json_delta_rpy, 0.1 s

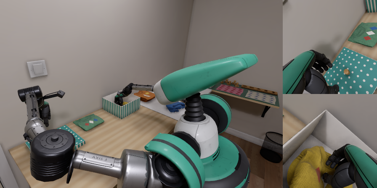R 785 -289 28, 1 0 -100, 100 0 1, 20, tips 15 30 124, 21 65 126, 4 65 126, -13 65 122, -28 67 109. L 707 278 199, 0 0 -100, -90 43 0, 46, tips 15 -16 124, 21 -78 125, 4 -78 125, -12 -78 122, -28 -80 109. Base. Camera -36 498 648, 55 -73 -41, -79 -62 5

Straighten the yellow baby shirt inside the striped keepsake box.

{"right": {"position": {"x": -0.1, "y": -0.1, "z": 5.5}, "grip": 0.22, "thumb": {"thumb_x": -0.6, "thumb_y": -0.5, "thumb_z": 1.3}}}
